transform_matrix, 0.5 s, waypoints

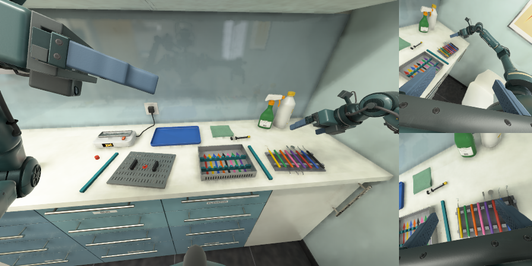R 563 -447 182, 63 15 -76, 0 -98 -20, 110. L 326 73 418, 21 -89 -41, -90 -33 27, 110. Base. Head -1 34. Camera 118 -2 468, 83 -2 -55, -3 -100 0
right matrix: 0.773 0.002 0.634 0.563 -0.124 -0.980 0.155 -0.447 0.622 -0.199 -0.757 0.182; gripper: 0.110
left matrix: 0.373 -0.905 0.205 0.326 -0.319 -0.333 -0.887 0.073 0.871 0.266 -0.413 0.418; gripper: 0.110
base: 0.000 0.000 0.000
head: -0.026 0.587

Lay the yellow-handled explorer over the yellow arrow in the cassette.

right matrix: 0.827 -0.022 0.562 0.555 -0.017 -1.000 -0.015 -0.476 0.562 0.003 -0.827 0.167
left matrix: 0.373 -0.905 0.205 0.326 -0.320 -0.333 -0.887 0.073 0.871 0.266 -0.413 0.418
head: -0.023 0.585
